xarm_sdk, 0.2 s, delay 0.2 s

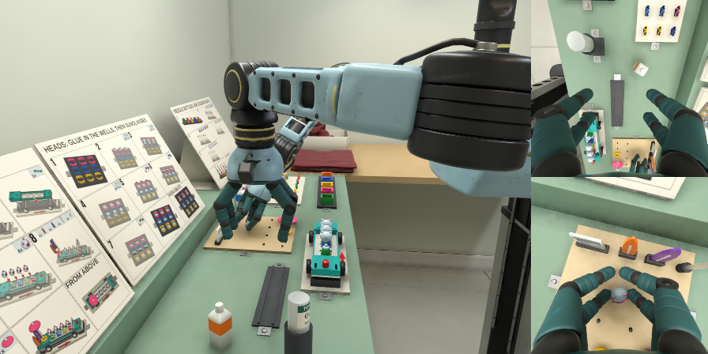R 568 -141 42, 45 13 -88, 27 -96 0, 4, tips 18 -13 129, 19 7 127, -19 18 130, -19 -20 130. L 453 258 202, 0 0 -100, 100 2 0, 69, tips 19 43 131, 19 -43 131, -19 -43 131, -19 43 131. Base. Camera 345 814 450, 16 -95 -28, -99 -16 -1
right.set_servo_cartesian([568.3, -140.9, 42.5, 179.8, -28.0, 15.8])
right.set_gripper_position(31)
right.move_thumb(18.5, -12.9, 128.7)
right.move_index(18.6, 7.3, 127.0)
right.move_middle(-18.6, 18.2, 130.5)
right.move_ring(-18.6, -19.6, 130.5)
left.set_servo_cartesian([453.2, 258.3, 201.5, -179.9, 0.2, 91.1])
left.set_gripper_position(528)
left.move_thumb(18.6, 43.0, 130.8)
left.move_index(18.6, -42.6, 130.9)
left.move_middle(-18.6, -42.8, 130.8)
left.move_ring(-18.6, 42.9, 131.0)
base.move(0.0, 0.0, 0.0)

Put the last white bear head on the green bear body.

right.set_servo_cartesian([535.3, -107.7, 103.4, 179.8, -28.0, 29.3])
right.set_gripper_position(29)
right.move_thumb(18.5, -13.4, 128.7)
right.move_index(18.6, 7.0, 126.9)
right.move_middle(-18.6, 6.8, 126.9)
right.move_ring(-18.6, -8.2, 126.7)
left.set_servo_cartesian([452.9, 258.2, 201.7, -180.0, 0.1, 91.1])
left.set_gripper_position(529)
left.move_index(18.6, -42.4, 130.9)
left.move_middle(-18.6, -43.0, 130.7)
left.move_ring(-18.6, 43.2, 131.0)
base.move(0.0, 0.1, 0.0)
